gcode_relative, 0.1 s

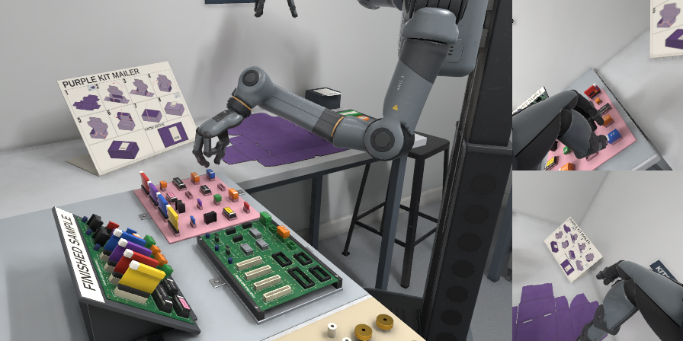R 508 -197 1238, 0 0 -100, 100 0 0, 96, tips 17 -13 122, 29 106 123, 6 107 125, -18 107 121. L 557 271 917, 7 5 -100, -69 -71 -9, 17, tips 16 -30 123, 25 -63 125, 6 -63 124, -13 -40 66. Base. Camera 159 1225 1342, 26 -88 -41, -96 -28 0

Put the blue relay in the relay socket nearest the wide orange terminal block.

T2 G91 G1 X2.1 Y-2.4 Z-2.1
